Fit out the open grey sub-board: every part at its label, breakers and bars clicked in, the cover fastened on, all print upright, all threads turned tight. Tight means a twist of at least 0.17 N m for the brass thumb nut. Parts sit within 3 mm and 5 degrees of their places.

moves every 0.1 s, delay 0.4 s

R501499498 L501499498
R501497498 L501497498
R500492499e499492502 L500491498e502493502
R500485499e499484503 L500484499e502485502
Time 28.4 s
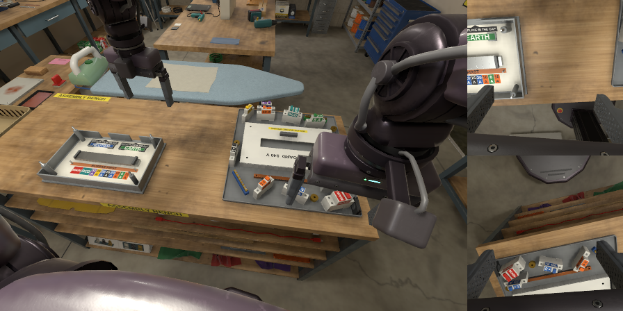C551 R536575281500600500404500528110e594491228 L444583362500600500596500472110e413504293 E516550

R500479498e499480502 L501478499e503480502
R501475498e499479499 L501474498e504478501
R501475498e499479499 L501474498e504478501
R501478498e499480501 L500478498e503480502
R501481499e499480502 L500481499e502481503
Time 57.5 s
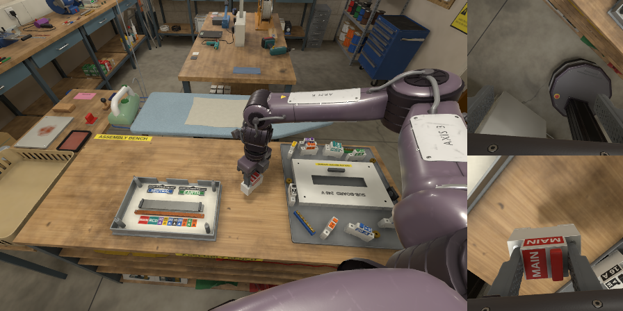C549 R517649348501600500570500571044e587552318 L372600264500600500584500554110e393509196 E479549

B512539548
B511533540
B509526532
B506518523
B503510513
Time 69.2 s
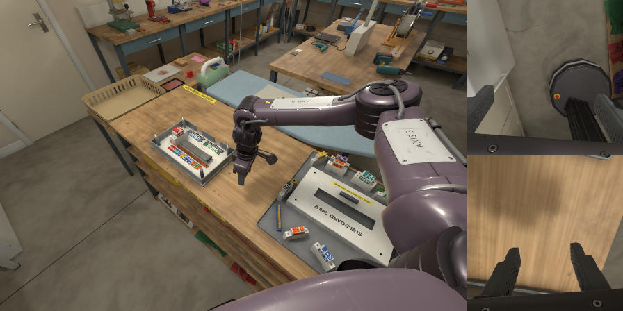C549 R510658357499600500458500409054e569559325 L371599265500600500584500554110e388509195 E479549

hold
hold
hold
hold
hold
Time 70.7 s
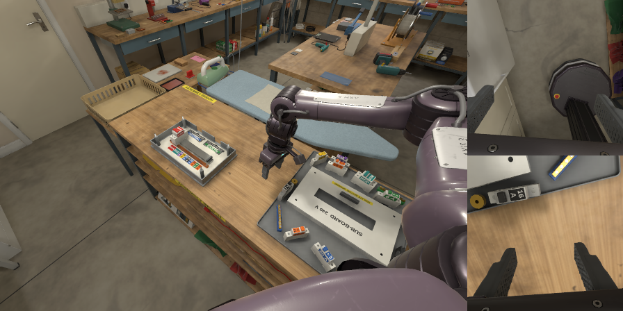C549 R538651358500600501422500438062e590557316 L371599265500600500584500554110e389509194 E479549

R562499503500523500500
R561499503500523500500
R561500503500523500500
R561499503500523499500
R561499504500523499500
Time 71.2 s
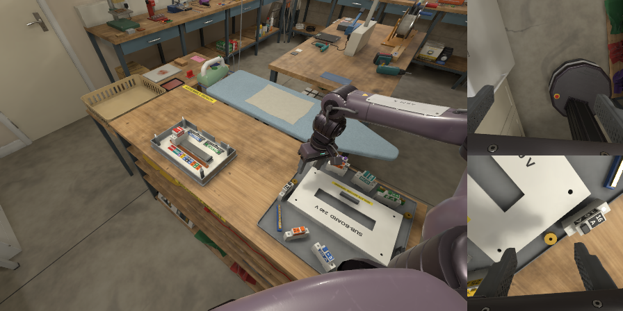C549 R572651361500600500402500479062e607556302 L371599265500600500584500554110e389509194 E479549

R561499503500523500500
R561500503500523500500
R558503503500523499500e492501510
R549506502501523499500
R538507503501523499500
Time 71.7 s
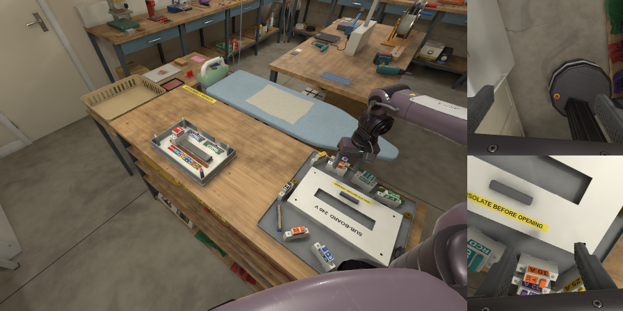C549 R610651363500600500404500528062e613557294 L371599265500600500584500554110e388509194 E479549

R525511500500523500500
R512511500500521500500
R504506499500513499500
hold
hold
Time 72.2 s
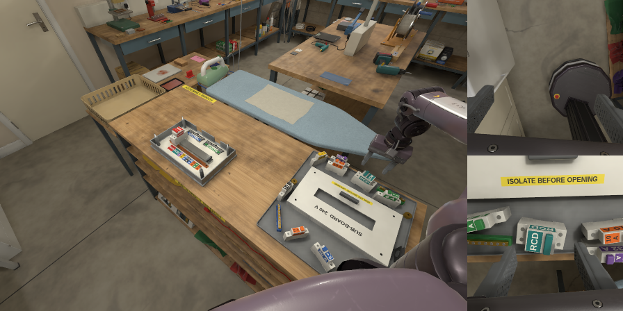C549 R634656365499600500425500567062e608560300 L371599265500600500584500554110e388509194 E479549

hold
hold
hold
hold
R498499498
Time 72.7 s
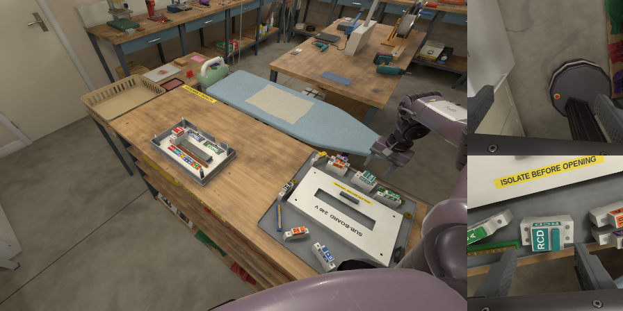C549 R636658365500600500434500575062e607561301 L371599265500600500584500554110e388509194 E479549

hold
R499498498
hold
hold
R500513500500503500500
R500528502501504500500
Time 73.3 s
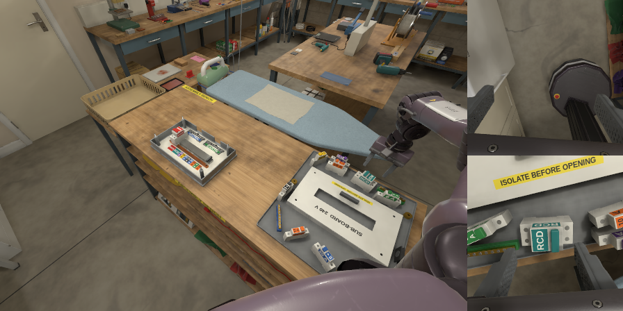C549 R635658365500600500434500575062e607561301 L371599265500600500584500554110e388509194 E479549

R499531501
R500526500500501500500
R500519499
R499512498e491510505
R499505497
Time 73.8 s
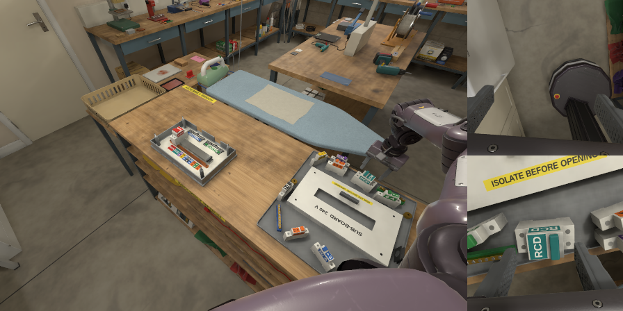C549 R636666366500600500436500577062e604565304 L371599265500600500584500554110e388509194 E479549

hold
hold
R500498499500500500460
R499499499500500500460
R499499498500500500460
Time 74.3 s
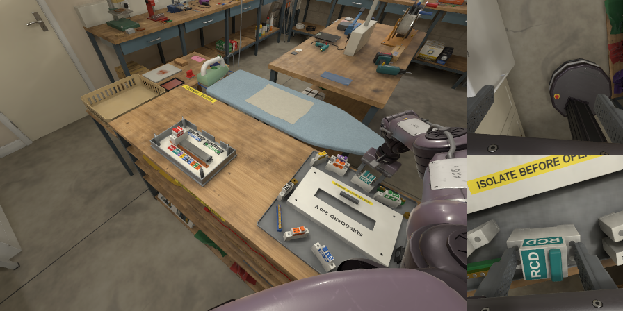C549 R636674366500600500437500577062e599572307 L371599265500600500584500554110e388509194 E479549

hold
R499498498500500500460
R499498498501500500490
R499498498501500500490
R499498498500500500490
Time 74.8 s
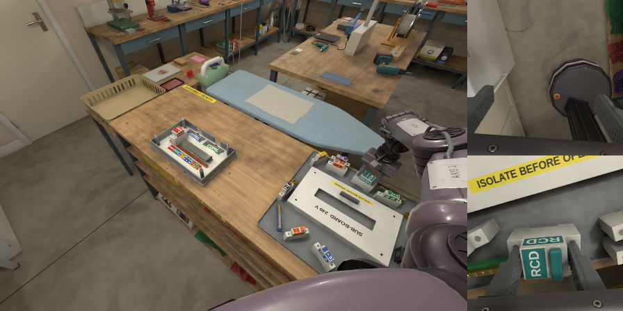C549 R636674366500600500437500577045e598572307 L371599265500600500584500554110e388509194 E479549

hold
hold
hold
hold
hold
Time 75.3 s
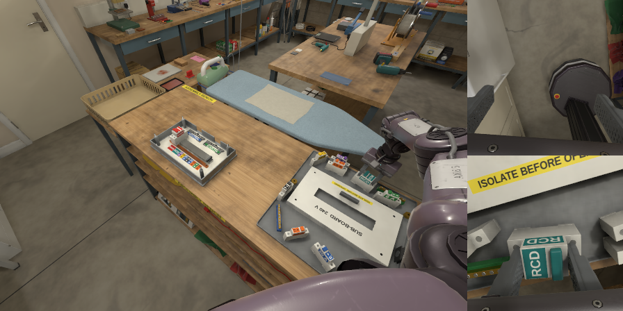C549 R636674366500600500437500577044e598572307 L371599265500600500584500554110e388509194 E479549

hold
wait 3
R499482498
R499465498
R500453497
R499447497
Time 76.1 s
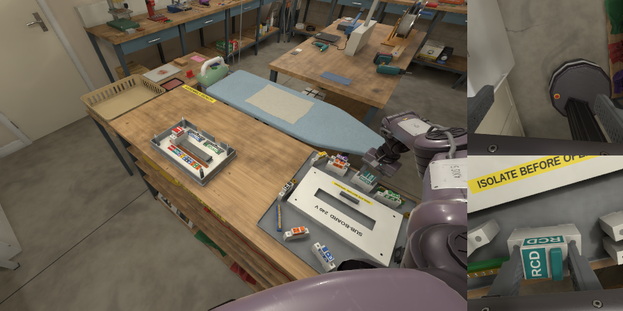C549 R636674366500600500437500577044e598572307 L371599265500600500584500554110e388509194 E479549

R498452497
R498463498
R499480499
R499493499
hold
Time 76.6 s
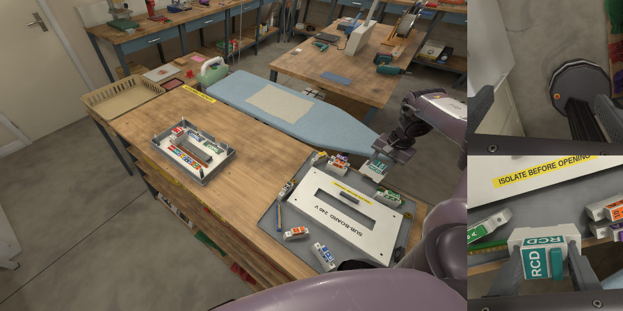C549 R636653366500600501437499577044e607561301 L371599265500600500584500554110e388509194 E479549

hold
hold
B504504499
B511510497
B520517495
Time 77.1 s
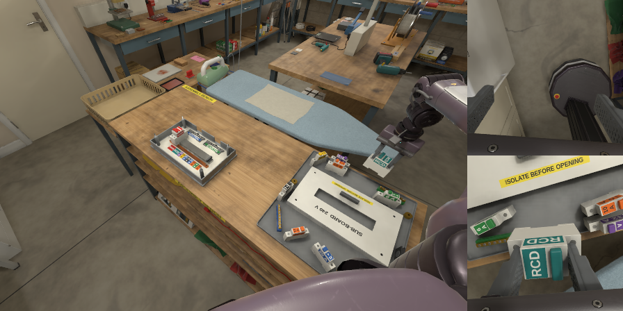C549 R636646365500600500437500577044e609557299 L371599265500600500584500554110e388508194 E479549

B528523494
B534529493
B539534492
B544538490
B548540489
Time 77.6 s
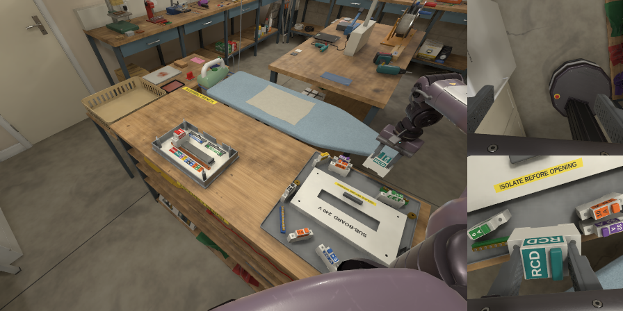C549 R634646366499600501437499577044e608557300 L370598266500600500584500554110e388509195 E479549

B550542489
B550543489
B549542489
B547540489
B544537490
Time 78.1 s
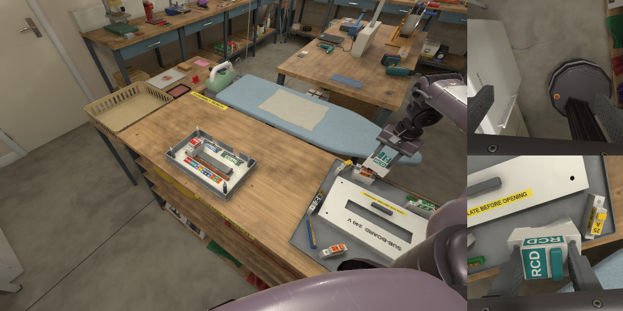C549 R635646366500600500437500577044e611557298 L371599265500600500584500554110e391509192 E479549

B540534491
B534529492
B527524494
B520517495
B513511497
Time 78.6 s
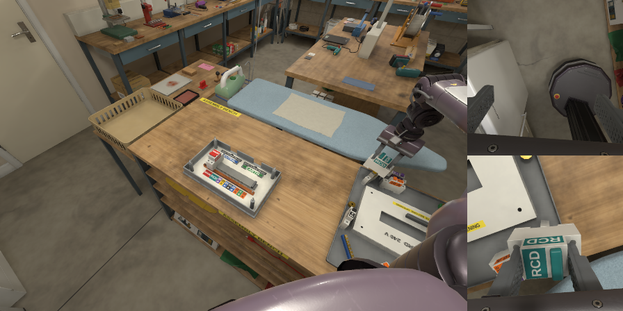C549 R636645365500600500437500577044e612557297 L372599265500600500584500554110e392508192 E479549

hold
hold
hold
hold
hold
